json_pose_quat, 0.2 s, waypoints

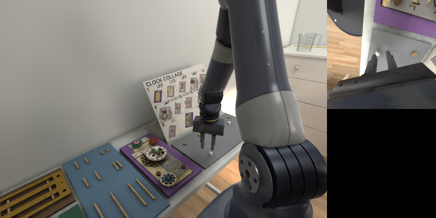R 352 -173 55, 0 1 -100, 86 51 1, 28. Base. Camera -15 310 537, 71 -54 -46, -63 -77 -7
{"arm": {"position": [0.352, -0.173, 0.055], "rotation": [0.002, -0.495, -0.869, -0.004], "gripper": 0.028}, "base": [0.000, 0.000, 0.000]}

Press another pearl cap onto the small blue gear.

{"arm": {"position": [0.345, -0.183, 0.053], "rotation": [0.002, -0.495, -0.869, -0.001]}}
